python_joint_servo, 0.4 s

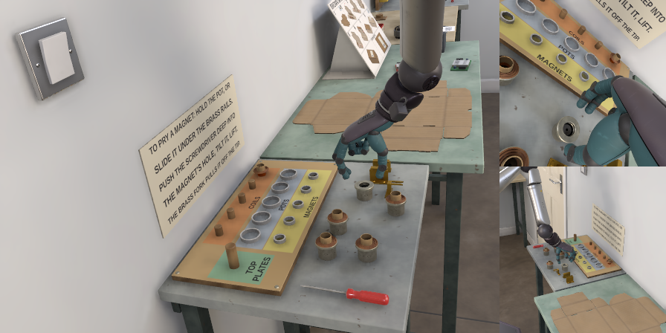R joints -3 60 -31 112 -51 -42 45, 508 -122 50, -1 0 -100, 100 9 -1, 52, tips 15 13 124, 24 80 125, 6 80 125, -10 40 66, -21 39 59. Torso joints 787. Base. Camera 242 772 554, 46 -77 -44, -88 -44 -15
arm.servo_j([-0.057, 1.048, -0.537, 1.955, -0.894, -0.738, 0.780])
arm.gripper.move(0.052)
arm.move_thumb(0.015, 0.013, 0.124)
arm.move_index(0.024, 0.080, 0.125)
arm.move_middle(0.006, 0.080, 0.125)
arm.move_ring(-0.010, 0.040, 0.066)
arm.move_little(-0.021, 0.039, 0.059)
torso.move(0.787)
base.move(0.000, 0.000, 0.000)

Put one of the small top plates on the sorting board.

arm.servo_j([-0.054, 1.126, -0.526, 1.925, -0.825, -0.767, 0.740])
arm.move_index(0.024, 0.081, 0.125)
arm.move_middle(0.006, 0.080, 0.126)
arm.move_little(-0.021, 0.040, 0.059)
